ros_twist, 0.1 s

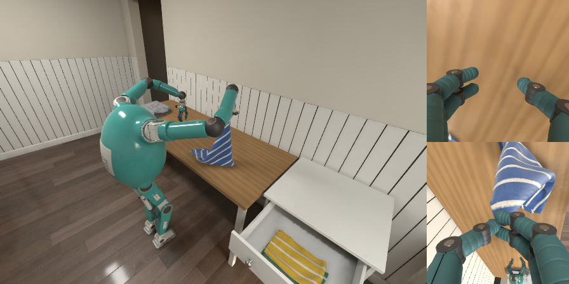R 472 -341 1176, 27 26 -93, -95 21 -22, 0, tips 0 -5 144, 12 5 146, -12 3 145. L 546 258 943, 2 -1 -100, 96 26 1, 49, tips 0 34 145, 12 -32 147, -12 -33 147. Base. Camera -394 -1027 1666, 62 58 -52, 70 -71 5

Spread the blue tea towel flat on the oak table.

right_twist: {linear: {x: -0.006, y: -0.061, z: -0.063}, angular: {x: 0.06, y: 0.11, z: -0.06}}
right_gripper: {position: 0.000}
right_thumb: {thumb_x: 0.000, thumb_y: 0.000, thumb_z: 0.000}
right_index: {index_x: 0.000, index_y: 0.000, index_z: 0.000}
right_middle: {middle_x: 0.000, middle_y: 0.000, middle_z: 0.000}
left_twist: {linear: {x: 0.000, y: 0.000, z: 0.000}, angular: {x: 0.00, y: 0.00, z: 0.00}}
left_gripper: {position: 0.049}
left_thumb: {thumb_x: 0.000, thumb_y: 0.000, thumb_z: 0.000}
left_index: {index_x: 0.000, index_y: 0.000, index_z: 0.000}
left_middle: {middle_x: 0.000, middle_y: 0.000, middle_z: 0.000}
cmd_vel: {linear: {x: 0.000, y: 0.000}, angular: {z: 0.00}}
